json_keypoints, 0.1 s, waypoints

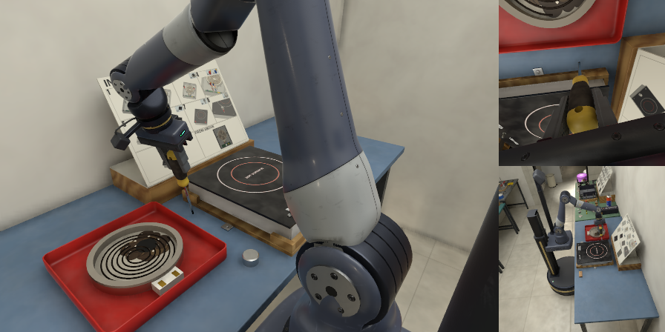R 507 -84 147, 6 -35 -93, 98 20 -1, 32. Base. Camera -23 309 466, 56 -69 -45, -78 -63 0
{"arm": {"points": [498.8, -41.5, 259.4, 481.3, -88.8, 147.5, 531.9, -78.3, 147.0]}, "base": [0.0, 0.0, 0.000]}

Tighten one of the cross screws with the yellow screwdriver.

{"arm": {"points": [502.9, -60.0, 262.5, 483.7, -90.4, 145.4, 531.9, -79.8, 145.1]}, "base": [0.4, 0.6, 0.000]}
